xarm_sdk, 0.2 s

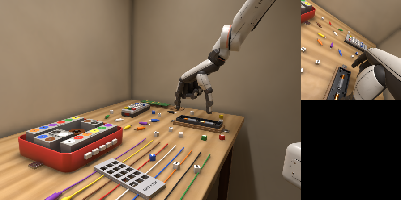R 646 117 71, -6 -3 -100, 83 55 -6, 78, tips 22 0 177, 21 137 178, 9 62 105, -14 57 93, -30 55 84. Base. Camera -106 559 281, 92 -32 -21, -32 -95 3
arm.set_servo_cartesian([646.3, 117.2, 71.0, -176.4, -0.3, 123.4])
arm.set_gripper_position(486)
arm.move_thumb(21.5, 0.1, 176.9)
arm.move_index(21.2, 136.8, 178.3)
arm.move_middle(8.9, 61.8, 105.3)
arm.move_ring(-14.0, 56.7, 93.3)
arm.move_little(-30.1, 55.3, 84.2)
base.move(0.0, 0.0, 0.0)

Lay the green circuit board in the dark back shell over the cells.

arm.set_servo_cartesian([657.3, 126.8, 71.8, -174.7, -0.2, 116.7])
arm.set_gripper_position(409)
arm.move_thumb(21.5, 10.2, 176.9)
arm.move_index(21.2, 125.8, 178.3)
arm.move_middle(8.9, 61.3, 104.7)
arm.move_ring(-14.0, 56.8, 92.9)
arm.move_little(-29.6, 55.3, 84.1)
base.move(0.1, -0.1, 0.0)
